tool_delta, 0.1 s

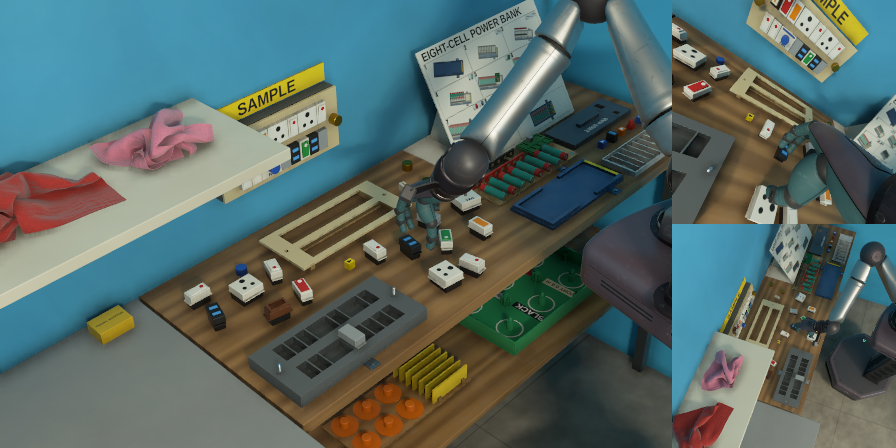R 100 1036 1435, 0 100 0, -53 0 85, 57, tips 15 10 125, 24 82 125, 6 83 125, -10 40 66, -22 39 59. Base. Camera 1148, -3 57 82, 100 5 0

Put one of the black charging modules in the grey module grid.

R500501501500500500501t500500500i500500500m500500500r500500500l501500500 B545482500
